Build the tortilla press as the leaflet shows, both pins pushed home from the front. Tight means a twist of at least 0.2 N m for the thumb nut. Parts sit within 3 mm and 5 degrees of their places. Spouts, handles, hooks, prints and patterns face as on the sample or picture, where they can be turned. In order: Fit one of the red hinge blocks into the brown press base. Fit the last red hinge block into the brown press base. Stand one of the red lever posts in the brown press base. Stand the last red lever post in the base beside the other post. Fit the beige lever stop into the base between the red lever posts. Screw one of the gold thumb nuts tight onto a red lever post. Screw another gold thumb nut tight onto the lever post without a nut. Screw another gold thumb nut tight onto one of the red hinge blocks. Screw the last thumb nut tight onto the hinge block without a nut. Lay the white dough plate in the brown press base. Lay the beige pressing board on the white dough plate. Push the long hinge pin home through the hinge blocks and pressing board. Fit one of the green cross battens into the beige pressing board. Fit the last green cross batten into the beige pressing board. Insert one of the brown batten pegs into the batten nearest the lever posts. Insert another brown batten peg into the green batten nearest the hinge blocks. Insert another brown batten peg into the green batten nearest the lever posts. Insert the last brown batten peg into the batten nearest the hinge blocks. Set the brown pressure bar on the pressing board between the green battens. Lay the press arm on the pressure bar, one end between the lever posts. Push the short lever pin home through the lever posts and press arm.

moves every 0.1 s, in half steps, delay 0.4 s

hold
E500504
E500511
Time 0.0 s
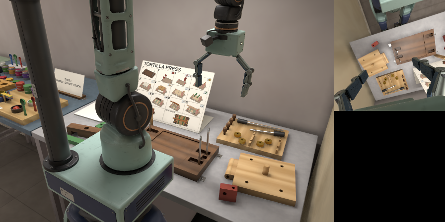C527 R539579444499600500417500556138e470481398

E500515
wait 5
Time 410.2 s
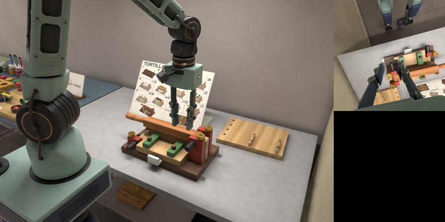C527 R510600434500600500415500553038e447483394

hold
hold
hold
hold
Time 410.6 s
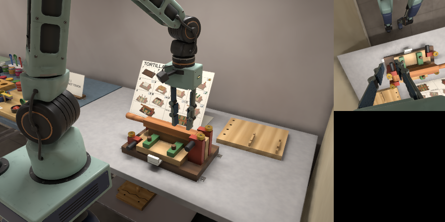C527 R510600434500600500415500553038e447483394

hold
hold
hold
hold
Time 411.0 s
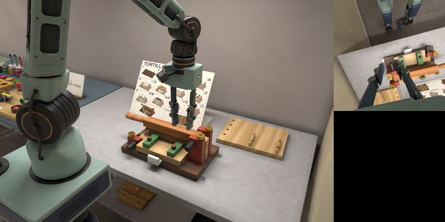C527 R510600434500600500415500553038e447483394

done
